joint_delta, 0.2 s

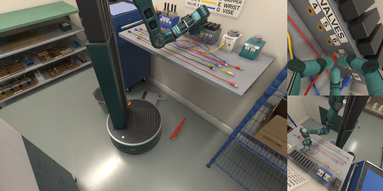R joints -13 14 108 47 -112 35, 494 232 946, 53 54 -65, 84 -38 38, 10, tips 0 -12 149, 12 7 152, -13 7 151. Torso joints 699. Base. Camera 162 -794 1391, -5 69 -72, 100 4 -3

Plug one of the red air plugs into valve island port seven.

R520463595509492566509t500494502i506504500m496502501 B500500500
